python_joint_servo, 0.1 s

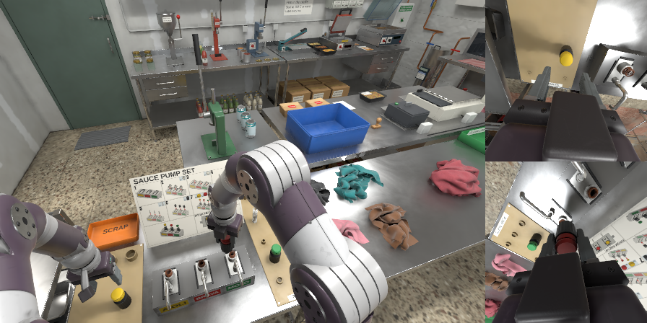R joints -16 18 31 98 1 33 -129, 415 -84 1036, 0 1 -100, 57 82 0, 41. L joints 16 21 34 100 0 25 -15, 403 285 995, 0 0 -100, 2 -100 0, 58. Torso joints 815. Base. Camera 25 -23 1701, 73 -21 -65, -28 -96 0
right.servo_j([-0.284, 0.314, 0.544, 1.704, 0.011, 0.582, -2.260])
right.gripper.move(0.041)
left.servo_j([0.274, 0.369, 0.591, 1.741, 0.001, 0.438, -0.256])
left.gripper.move(0.058)
torso.move(0.815)
base.move(0.000, 0.000, 0.000)

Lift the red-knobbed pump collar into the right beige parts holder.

right.servo_j([-0.153, 0.287, 0.560, 1.741, -0.003, 0.563, -1.909])
right.gripper.move(0.035)
left.servo_j([0.274, 0.368, 0.591, 1.742, -0.001, 0.437, -0.253])
